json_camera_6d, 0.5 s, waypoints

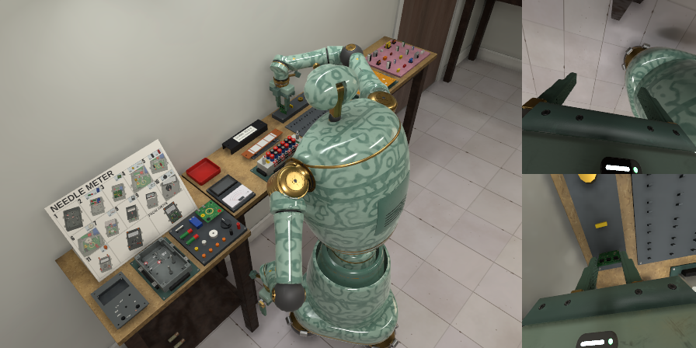R 99 -309 1863, 8 69 72, 71 47 -53, 39. L 53 494 1593, 7 70 71, 69 -55 47, 110. Base. Camera 1983, -7 -70 -71
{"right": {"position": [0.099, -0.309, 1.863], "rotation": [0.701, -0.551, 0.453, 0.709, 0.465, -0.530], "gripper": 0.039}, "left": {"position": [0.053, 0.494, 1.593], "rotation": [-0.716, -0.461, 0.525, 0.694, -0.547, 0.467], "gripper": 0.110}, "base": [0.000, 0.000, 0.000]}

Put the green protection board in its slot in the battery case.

{"right": {"position": [0.093, -0.350, 1.781], "rotation": [0.707, -0.547, 0.448, 0.703, 0.473, -0.531], "gripper": 0.033}, "left": {"position": [0.053, 0.494, 1.593], "rotation": [-0.716, -0.461, 0.525, 0.694, -0.548, 0.467], "gripper": 0.110}, "base": [0.000, 0.000, 0.000]}
